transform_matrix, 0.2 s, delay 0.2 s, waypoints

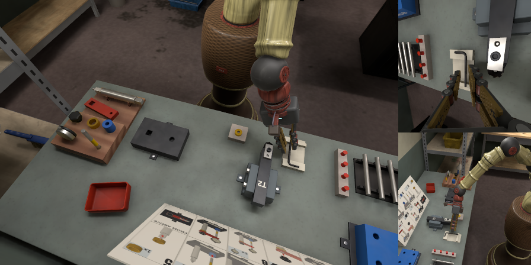R 559 380 58, -2 48 -88, 19 -86 -47, 18. Base. Camera 952 273 630, -45 -25 -86, -46 89 -1
matrix: 0.982 0.191 -0.015 0.559 0.175 -0.860 0.479 0.380 0.078 -0.473 -0.878 0.058; gripper: 0.018
base: 0.000 0.000 0.000

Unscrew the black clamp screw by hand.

matrix: 0.857 0.509 -0.080 0.575 0.512 -0.822 0.248 0.365 0.060 -0.254 -0.965 0.112
base: 0.000 0.001 0.000
